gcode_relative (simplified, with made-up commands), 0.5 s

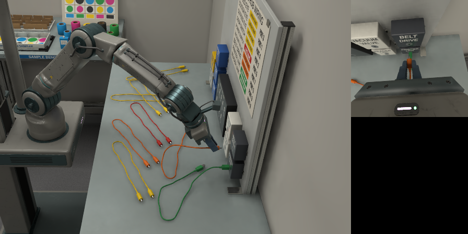R 691 -289 145, 56 2 -83, 3 -100 0, 12. Base. Camera 495 -1257 968, 5 81 -59, 100 -3 4

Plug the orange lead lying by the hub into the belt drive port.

G91 G1 X11.1 Y-1.5 Z-5.4 A0.2 B0.0 C-0.4 S0.0
